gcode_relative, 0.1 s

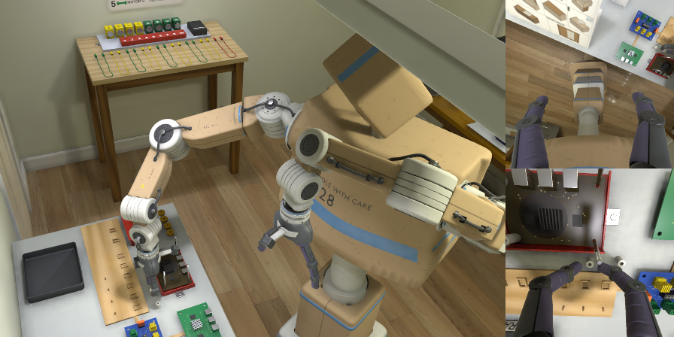R 351 -436 856, 0 0 -100, 41 91 0, 24, tips 0 -20 145, 0 20 146. L 284 -21 1233, 0 0 -100, 0 -100 0, 126, tips 0 75 146, 0 -74 147. Base. Camera 925 390 2095, -60 -50 -62, -66 75 5

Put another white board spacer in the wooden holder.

T1 G91 G1 X-0.4 Y0.1 Z17.9
T1 M100 (thumb) 0.0 -0.3 1.0
